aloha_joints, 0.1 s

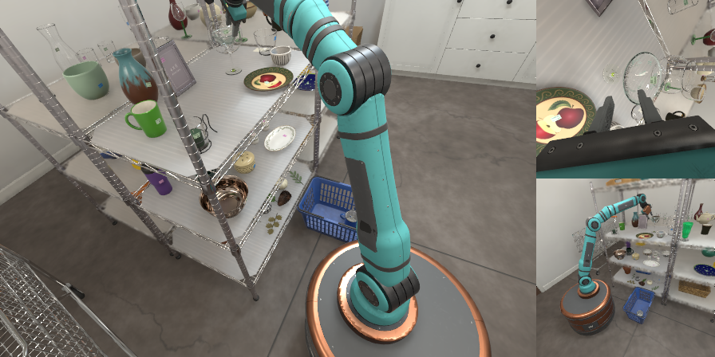R joints 33 20 59 0 65 90, 822 -493 1146, 49 -31 -82, 68 -44 58, 42. Camera 159 390 1450, 39 -57 -73, -88 -46 -11
[0.576, 0.345, 1.033, 0.003, 1.142, 1.569, 0.38]

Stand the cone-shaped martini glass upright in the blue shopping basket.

[0.576, 0.347, 1.036, 0.003, 1.136, 1.571, 0.38]
